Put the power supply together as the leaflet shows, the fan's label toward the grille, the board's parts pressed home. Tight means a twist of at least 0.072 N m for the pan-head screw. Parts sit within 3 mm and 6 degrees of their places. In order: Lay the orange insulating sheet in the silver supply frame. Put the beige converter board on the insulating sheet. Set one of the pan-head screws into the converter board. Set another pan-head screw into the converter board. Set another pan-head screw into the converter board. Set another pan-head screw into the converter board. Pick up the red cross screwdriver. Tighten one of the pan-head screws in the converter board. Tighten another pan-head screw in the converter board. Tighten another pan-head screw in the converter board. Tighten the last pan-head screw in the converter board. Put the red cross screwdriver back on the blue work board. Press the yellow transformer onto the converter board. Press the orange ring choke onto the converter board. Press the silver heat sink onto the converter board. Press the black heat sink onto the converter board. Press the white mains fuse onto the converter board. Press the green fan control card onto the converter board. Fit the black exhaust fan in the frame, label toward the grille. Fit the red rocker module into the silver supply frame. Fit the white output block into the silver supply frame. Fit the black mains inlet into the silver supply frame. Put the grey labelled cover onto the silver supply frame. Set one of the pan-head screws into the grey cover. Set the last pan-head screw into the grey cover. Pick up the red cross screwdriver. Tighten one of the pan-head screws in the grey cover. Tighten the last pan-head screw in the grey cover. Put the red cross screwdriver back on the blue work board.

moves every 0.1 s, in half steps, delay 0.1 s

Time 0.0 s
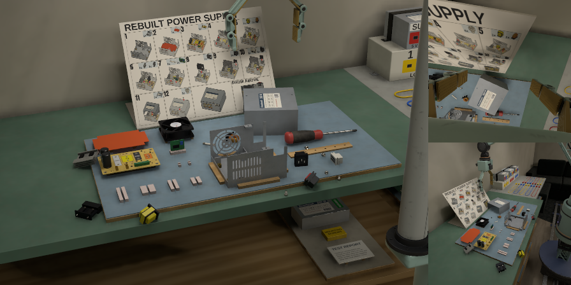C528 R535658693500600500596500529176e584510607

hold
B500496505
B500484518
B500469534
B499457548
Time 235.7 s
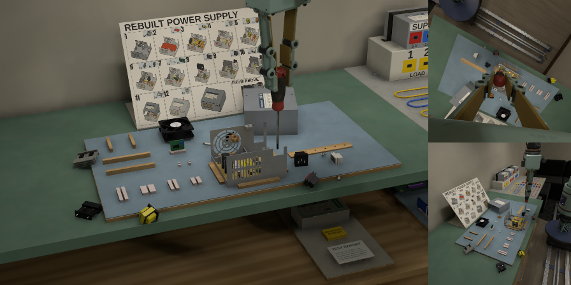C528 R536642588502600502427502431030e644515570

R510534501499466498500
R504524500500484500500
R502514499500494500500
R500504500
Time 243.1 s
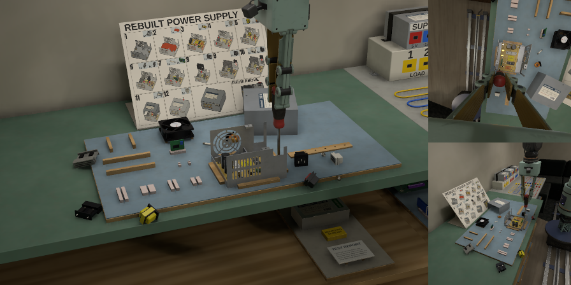C528 R536651589499600498458501591030e642517572

R501500497500422500500
R501500497500420500500
R502500499500420500500
R502500499500420500500
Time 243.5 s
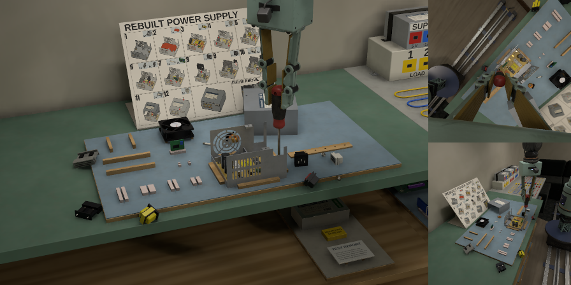C528 R536652589500600498413501550030e642518572

R502498499500420500500
R501500497500420500500
R502500499500418500500
R502500499500420500500
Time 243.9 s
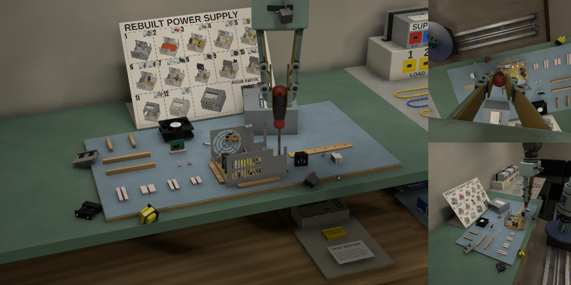C528 R536652589501600499401501490030e641518572

R502506499500444500500
R500514500500478500500
R501514502500496500500
hold
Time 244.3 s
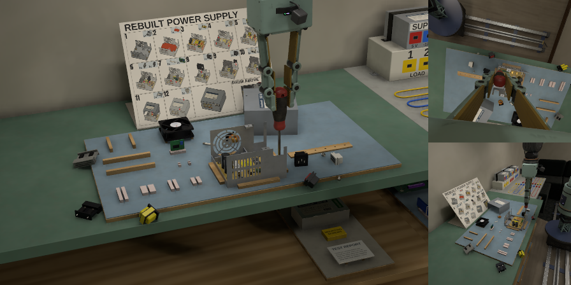C528 R537652588502600499406501465030e641518572

R500510500
hold
hold
R501502502
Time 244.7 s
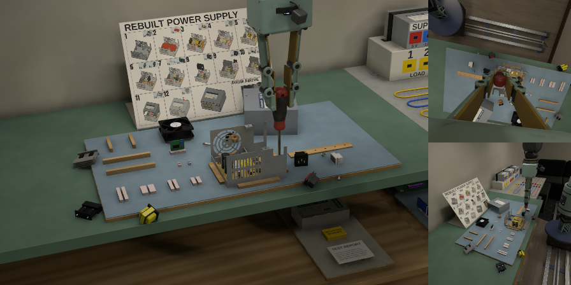C528 R536652588502600499406501465030e641518572

R501492502500500500500
hold
R500498500
R500510500
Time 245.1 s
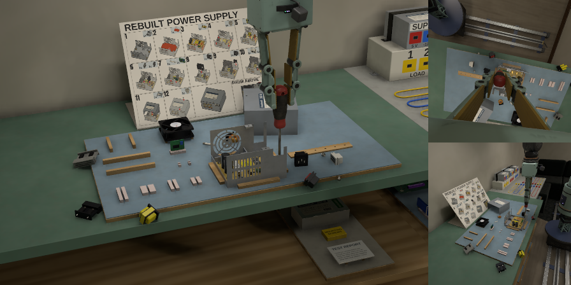C528 R537652589502600499406501465030e641518572

R500514500
R500510500
R500504500
hold
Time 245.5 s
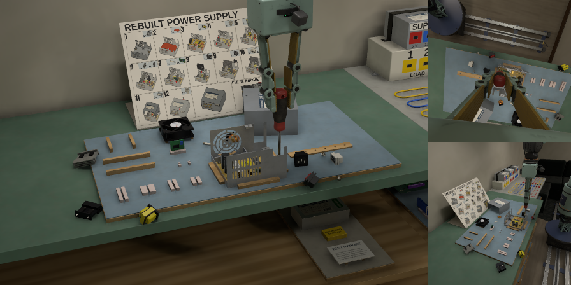C528 R537653589501600499406501465030e641518572

hold
R500504500500534500500
R498504501500570500500
R497504502500582500500
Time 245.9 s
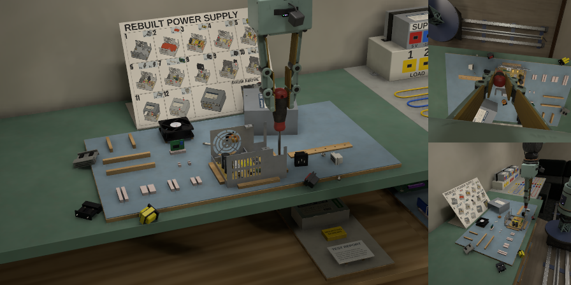C528 R537653589501600499401501490030e641518572

R497504502500582500500
R498504501500580500500
R499504503500582500500
R499504503498582501500
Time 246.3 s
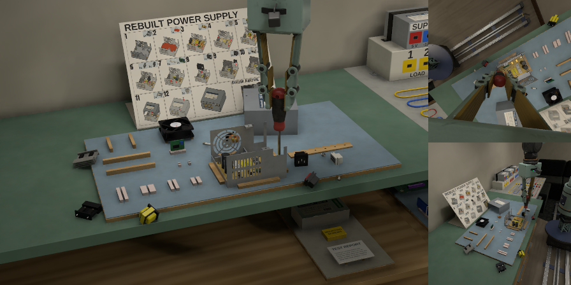C528 R536653589501600498413501549030e641518573

R498504501500580500500
R498504501500580500500
R498504501500582500500
R501504502501580502500
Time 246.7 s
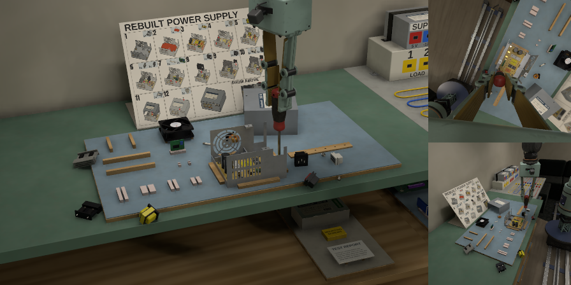C528 R536653590500600498457502590030e641518573

R500504500501580502500
R498504501500580500500
R499504503500580500500
R501504502501582502500
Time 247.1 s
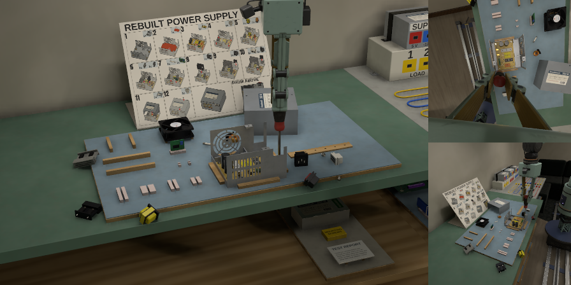C528 R536653590499600499516501599030e642517573

R501504502501582502500
R498504501500580500500
R501504502500580500500
R502504499501582502500
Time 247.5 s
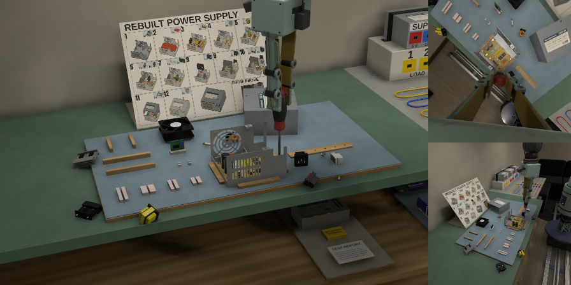C528 R537653590499600500570501571030e642517572

R502504499501580502500
R500504500500580500500
R501504502500580500500
R501504502501580502500
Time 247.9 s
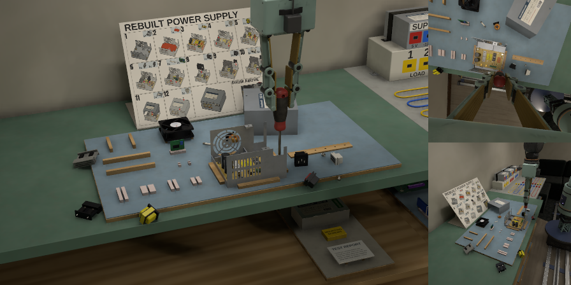C528 R537653590499600501598501518030e642517572

R502504499501582502500
R500504500501582502500
R500504500500580500500
R500504500500580500500
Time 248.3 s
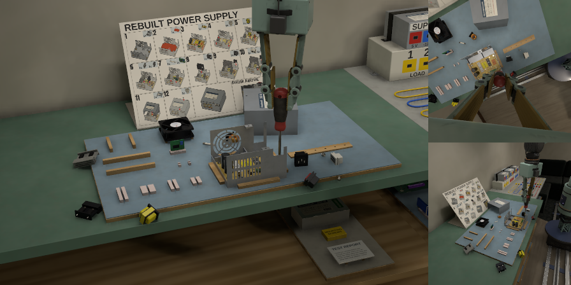C528 R537653590500600501591501458030e642517571

R499504498501580502500
R501504497503580501500
R499504498500582500500
R500502500500570500500
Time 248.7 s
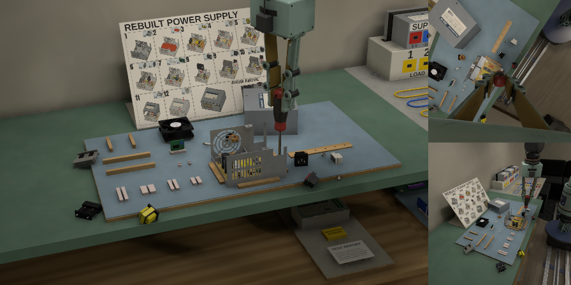C528 R537653589501600502550501414030e641518571

R501494502500538500500
R501488502501498502500
R499488503500456500500
R498496501500430500500
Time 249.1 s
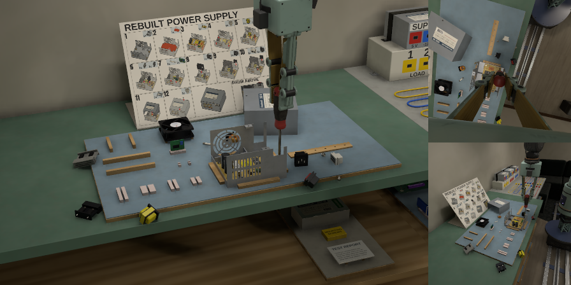C528 R537652590500600502549501413030e642517571

R499500503502422499500
R501498502500422500500
R500498500500424500500
R498500501500424500500
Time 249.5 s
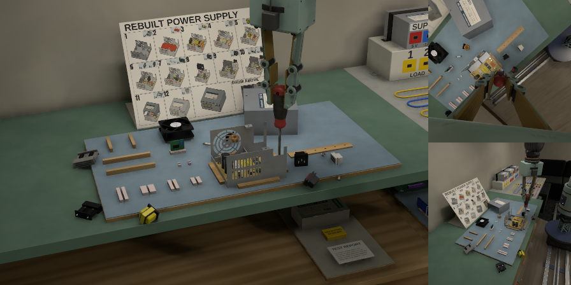C528 R537652590500600502590501456030e643516571

R498500501500422500500
R499500503500422500500
R498500501500420500500
R498498501500422500500
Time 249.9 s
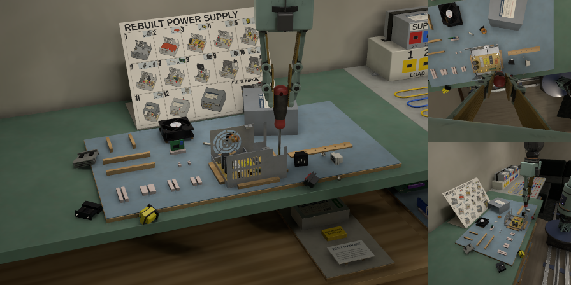C528 R537652590498600502599501515030e643516571

R498498501500422500500
R498498501500422500500
R497500499500422500500
R497500499500420500500
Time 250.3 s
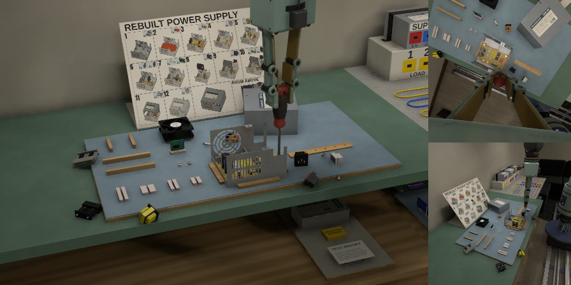C528 R537652590498600500573501568030e643516572

R497500499500422500500
R499500498500422500500
R499500498500420500500
R499500498500422500500
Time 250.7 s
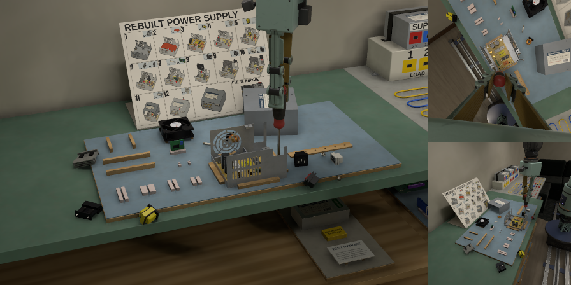C528 R536652590498600499521501598030e643516572

R499500498500422500500
R499500498500422500500
R499500498500422500500
R499500498500422500500
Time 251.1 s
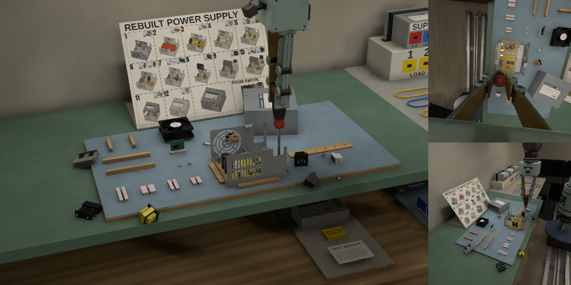C528 R536652590499600498461501592030e642517573

R499500498500420500500
R501498497500422500500
R501500497500422500500
R502500499500420500500
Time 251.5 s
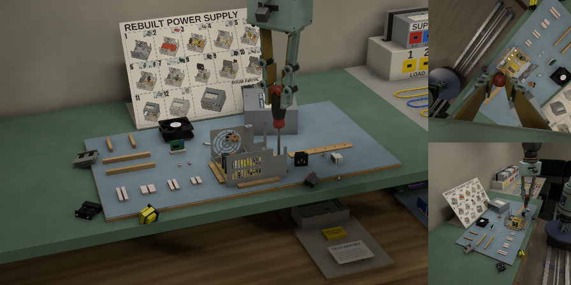C528 R536651589500600498416501554030e642518573

R502500499500418500500
R502500499500420500500
R502500499500420500500
R502500499500420500500
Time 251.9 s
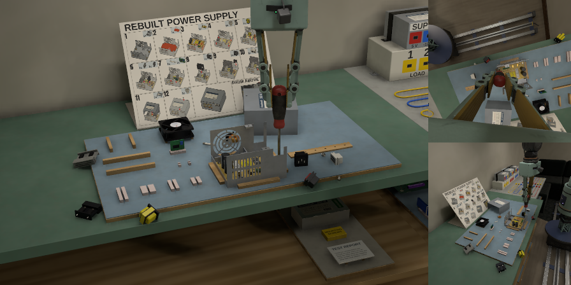C528 R536652589501600498400501494030e641518572

R502504499500442500500
R500514500
R500514500500496500500
R500506500
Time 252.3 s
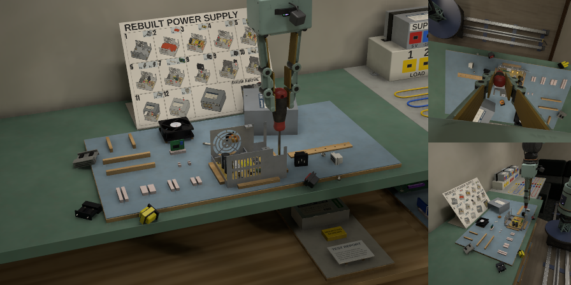C528 R536653589502600499405501469030e640519572

hold
hold
R498504501500536500500
R499504503500570500500
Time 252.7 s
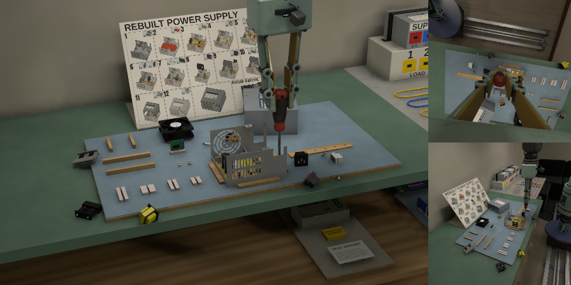C528 R536653589502600499402501478030e640519572

R499504503498582501500
R499504503499584503500
R499504503500582500500
R498504501500582500500
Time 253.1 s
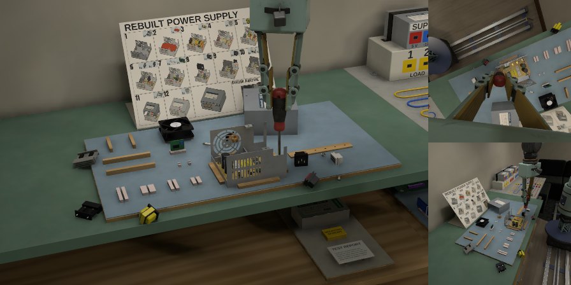C528 R536653589500600497408501539030e641518573

R499504503500582500500
R501504502500580500500
R501504502500582500500
R500504500502582499500
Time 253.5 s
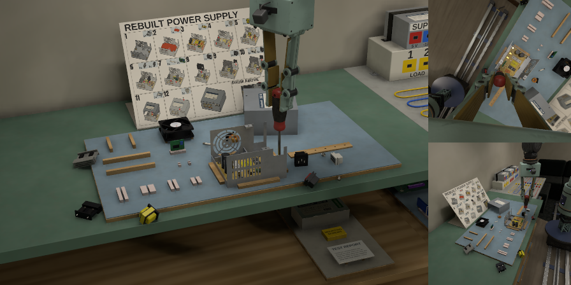C528 R536653590498600497447501585030e642517573

R500504500502582499500
R500504500502580499500
R503504501500578500500
R503504501500578500500
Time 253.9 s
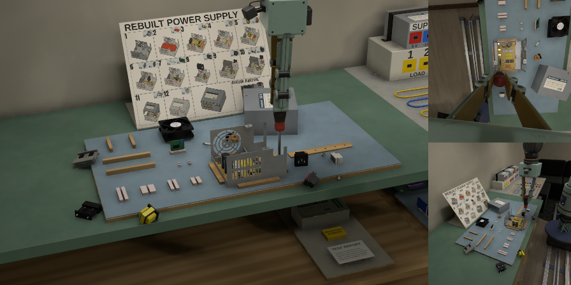C528 R537653590498600499505501600030e643516572

R500504500500578500500
R500504500500578500500
R500504500499578498500
R500504500500580500500
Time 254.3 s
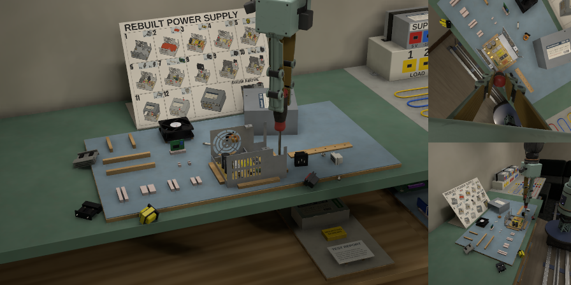C528 R537653590497600501559501580030e643516572

R499504498500578500500
R499504498500578500500
R500504500498580501500
R500504500498582501500
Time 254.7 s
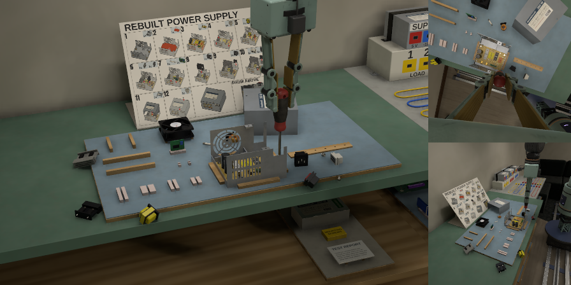C528 R537653590499600502594500533030e643517571

R500504500498582501500
R499504498500580500500
R499504498500580500500
R500504500499582503500
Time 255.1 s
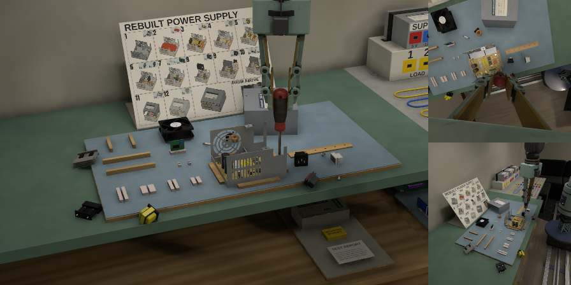C528 R537653589501600503596500473030e641518571

R500504500499582503500
R500504500499582503500
R500504500500582500500
R500504500501580502500
